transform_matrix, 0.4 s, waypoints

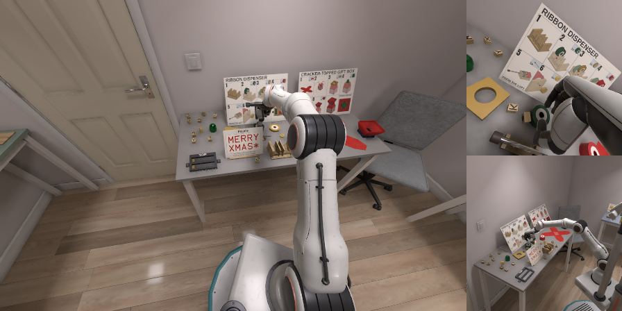R 812 295 88, 0 1 -100, 93 37 0, 18, tips 24 39 155, 24 95 157, 9 62 106, -14 57 93, -30 55 85. Base. Camera 15 182 721, 60 21 -77, 33 -95 0
matrix: -0.373 0.928 0.002 0.812 0.928 0.373 0.005 0.295 0.004 0.004 -1.000 0.088; gripper: 0.018; thumb: 0.024 0.039 0.155; index: 0.024 0.095 0.157; middle: 0.009 0.062 0.106; ring: -0.014 0.057 0.093; little: -0.030 0.055 0.085
base: 0.000 0.000 0.000

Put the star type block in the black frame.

matrix: -0.682 0.720 0.128 0.815 0.696 0.693 -0.187 0.306 -0.223 -0.038 -0.974 0.074; gripper: 0.019; thumb: 0.024 0.039 0.156; little: -0.030 0.055 0.084
